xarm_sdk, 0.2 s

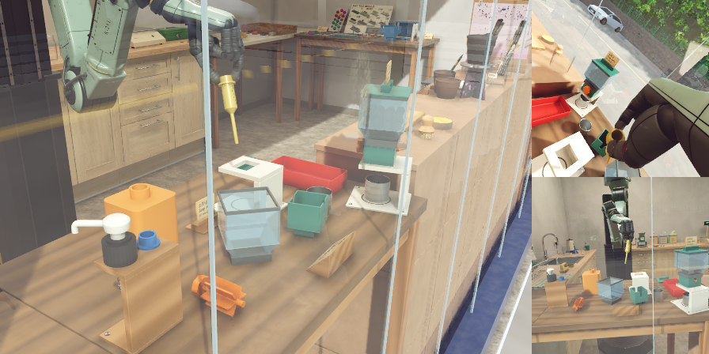R 542 -75 302, 21 9 -97, 93 29 23, 9, tips 20 36 148, 22 75 150, 8 54 76, -13 51 67. Camera 1003 -984 490, -35 86 -37, 92 38 1
arm.set_servo_cartesian([542.2, -75.4, 302.4, 166.8, -1.1, 107.5])
arm.set_gripper_position(65)
arm.move_thumb(20.0, 36.5, 148.2)
arm.move_index(21.5, 74.9, 150.0)
arm.move_middle(8.5, 54.0, 76.1)
arm.move_ring(-13.4, 50.7, 67.5)

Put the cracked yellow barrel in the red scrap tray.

arm.set_servo_cartesian([556.4, -23.2, 297.4, 166.7, 4.9, 119.4])
arm.set_gripper_position(0)
arm.move_thumb(20.7, 45.8, 145.9)
arm.move_index(22.8, 65.6, 147.4)
arm.move_middle(8.5, 54.1, 76.2)
arm.move_ring(-13.4, 50.8, 67.4)
